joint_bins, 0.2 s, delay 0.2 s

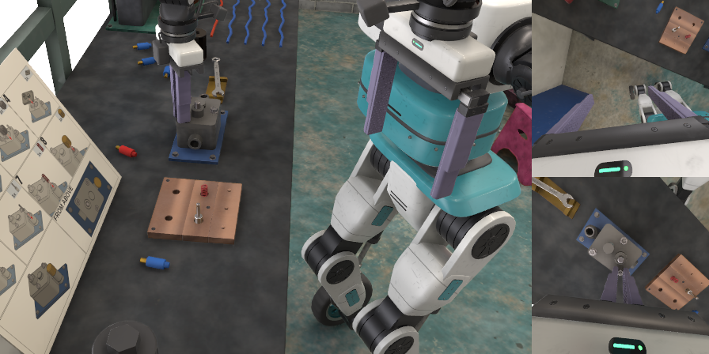R joints 82 40 -74 95 -95 101 54, 487 -196 84, 0 0 -100, 0 100 0, 12. L joints -25 125 54 103 127 -103 41, 370 310 304, 0 0 -100, 0 -100 0, 128. Torso joints 342. Base. Camera 802 740 727, -37 -68 -63, -90 44 6

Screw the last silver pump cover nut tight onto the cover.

127 128 129 128 127 129 164 0 128 128 128 128 128 128 128 255 128 128 128 128
